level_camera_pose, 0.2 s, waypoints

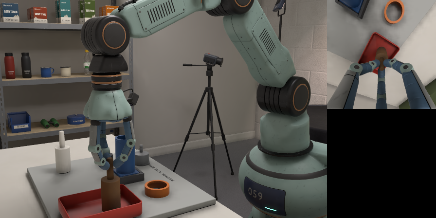R -110 238 666, 1 100 0, 51 0 -86, 10, tips 0 -13 147, 12 7 147, -12 7 147. Base. Camera 367, 0 19 98, 100 0 0
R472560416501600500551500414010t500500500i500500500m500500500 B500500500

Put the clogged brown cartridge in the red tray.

R472556416501600500551500414018t500495500i504502500m496502500
